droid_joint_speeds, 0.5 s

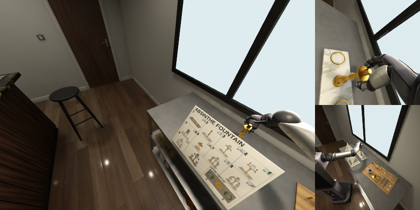R joints 136 87 43 83 80 53 -160, 495 -513 208, 0 0 -100, 94 -35 0, 46, tips 13 10 104, 20 69 105, 5 68 105, -8 34 55. Torso joints 827. Base. Head 0 41. Camera 135 -4 688, 76 0 -65, 0 -100 0

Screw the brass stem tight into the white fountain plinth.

[0.00, -0.01, -0.01, 0.02, -0.06, 0.01, 0.13, 0.55, 0.000, 0.010, 0.000, 0.000, -0.009, 0.000, 0.002, -0.010, 0.000, 0.000, 0.000, 0.000, 0.000, 0.000, 0.000, 0.000, 0.00, 0.00]
